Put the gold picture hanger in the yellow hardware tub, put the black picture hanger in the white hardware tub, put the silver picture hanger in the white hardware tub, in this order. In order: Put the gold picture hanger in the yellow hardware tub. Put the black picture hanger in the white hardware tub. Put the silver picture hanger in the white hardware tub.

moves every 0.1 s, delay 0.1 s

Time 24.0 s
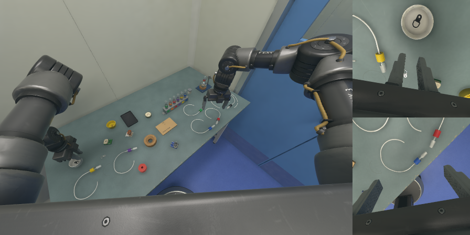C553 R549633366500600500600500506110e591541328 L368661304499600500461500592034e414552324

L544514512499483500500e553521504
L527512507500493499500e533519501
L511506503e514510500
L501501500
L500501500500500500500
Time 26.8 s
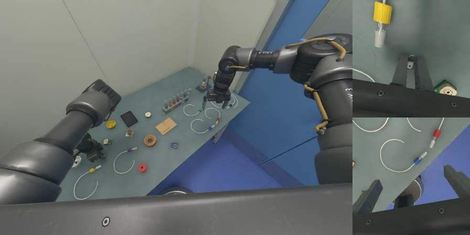C553 R549633366500600500600500506110e591541328 L383679307500600500444500583014e429573323

L500479499
L497462500
L492454498
L474461494
L456476489
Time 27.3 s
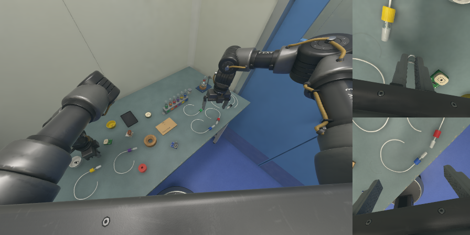C553 R549633366500600500600500506110e591541328 L381665307499600500444500583014e427561325

L441492486e441495495
L439501486
L445511486
L456515488
L474512493
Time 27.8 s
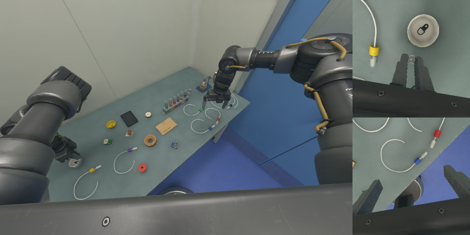C553 R549633366500600500600500506110e592541328 L356664300500600499444501583014e402564320

L489506497
hold
hold
hold
L500511501
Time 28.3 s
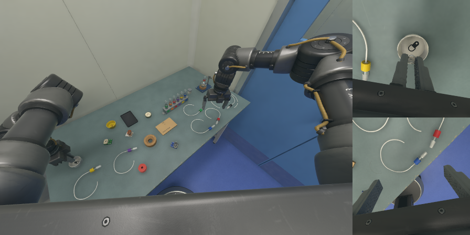C553 R549633366500600500600500506110e591541328 L351666299500600500444500583014e399565319

L500521502
L500524501
L499517500
L497510498
L496507497
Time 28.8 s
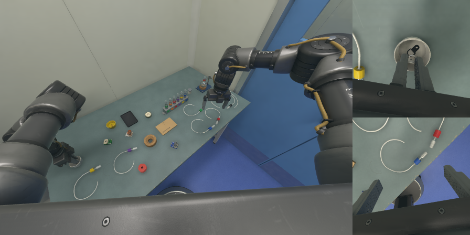C553 R549633366500600500600500506110e591541328 L351674299500600500444500583014e399572318

L496506497
L497507498
L499505499
hold
L500500500
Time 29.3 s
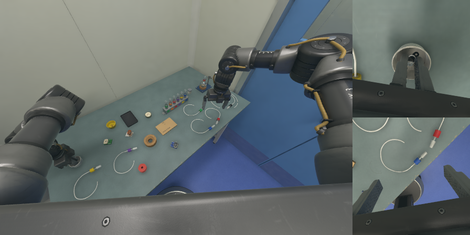C553 R549633366500600500600500506110e591541328 L350677298500600500444500583014e397574317

hold
hold
hold
L500500500500500500510
L500499500500500500504
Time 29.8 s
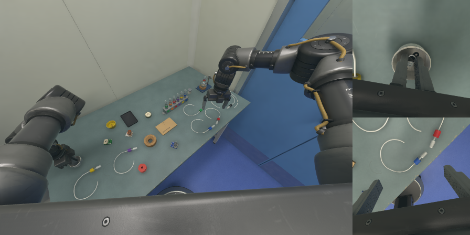C553 R549633366500600500600500506110e591541328 L349677299500600500444500583014e397574317

hold
L500497500
L500490500
L500481500
L500471500
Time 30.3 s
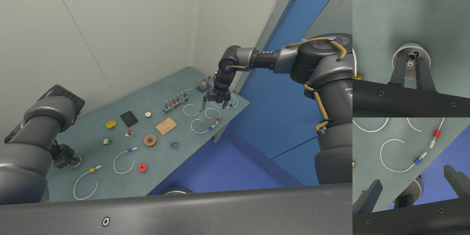C553 R549633366500600500600500506110e591541328 L349675299500600500444500583018e398571318

L501464499e502471506
L500458500
L500457500500500500540
L500459500500500499540
L500465500500500499540
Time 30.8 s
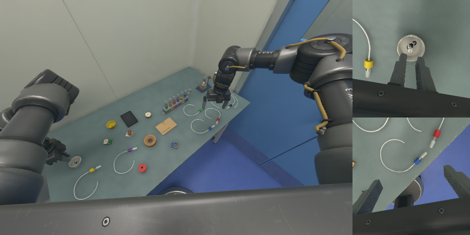C553 R549633366500600500600500506110e591541328 L349657299499600500444499583018e399557320

L500478500500500500540
L500491499500500500540
L501499499499500500540
L500500500499499500527
hold
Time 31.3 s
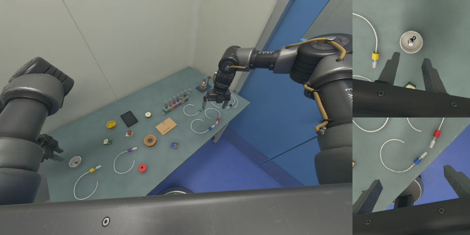C553 R549633366500600500600500506110e591541328 L350649298500600500444500583055e399553321

L500500500500500500500
hold
hold
hold
hold
